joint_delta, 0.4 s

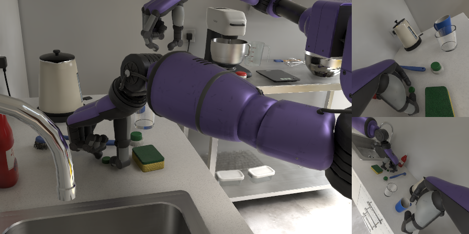R joints 3 99 20 114 101 -64 8, 648 -594 235, 3 1 -100, 94 34 3, 23, tips 29 47 196, 29 117 198, 11 76 129, -17 70 116, -37 68 104. L joints 87 0 -79 60 71 -56 11, 904 -198 3, 3 -3 -100, -64 76 -4, 17, tips 29 -51 195, 29 -113 198, 11 -75 129, -17 -71 116, -37 -68 105. Torso joints 403. Camera 964 671 491, -27 -89 -38, -96 27 4

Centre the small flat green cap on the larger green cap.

R498502500500500502501501t500501500i500499500m500500500r500500500l500500500 L500499501500499499500499t500499500i500500500m500500500r500500499l501500500
